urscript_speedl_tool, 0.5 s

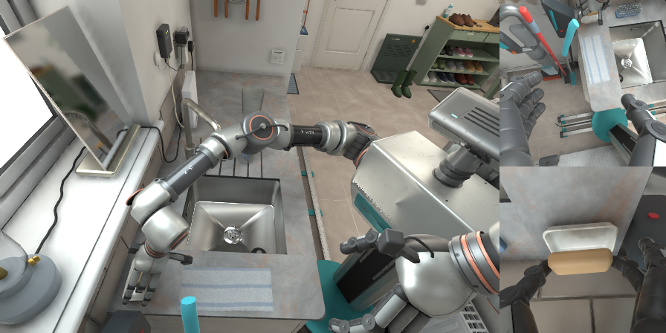R -237 698 269, -41 91 -2, 4 0 -100, 74, tips 0 -49 145, 23 78 145, 0 43 147, -23 78 145. L 177 372 128, -51 85 13, 25 0 97, 103, tips 0 62 145, 23 -59 147, 0 -59 147, -23 -59 147. Base. Camera 780, 5 71 70, 100 -7 0

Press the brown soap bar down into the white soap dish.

speedl(in_tool([0.014, -0.002, 0.091, 0.00, 0.00, 0.00]), a=5) # right
rq_move(135) # right
set_thumb([0.000, 0.000, 0.000]) # right
set_index([0.000, 0.000, 0.000]) # right
set_middle([0.000, 0.000, 0.000]) # right
set_ring([0.000, 0.000, 0.000]) # right
speedl(in_tool([0.000, 0.000, 0.000, 0.00, 0.00, 0.00]), a=5) # left
rq_move(46) # left
set_thumb([0.000, 0.000, 0.000]) # left
set_index([0.000, 0.000, 0.000]) # left
set_middle([0.000, 0.000, 0.000]) # left
set_ring([0.000, 0.000, 0.000]) # left
set_base([0.000, 0.000, 0.000])
